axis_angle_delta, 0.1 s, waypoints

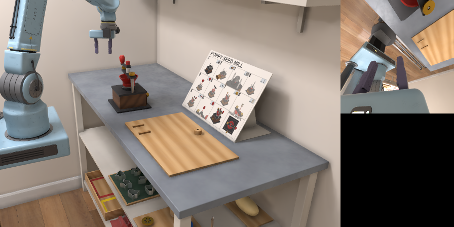R 430 178 290, -7 -13 -99, 89 -46 -1, 45. Camera 16 -1249 644, 41 82 -40, 90 -44 2

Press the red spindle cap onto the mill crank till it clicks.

done
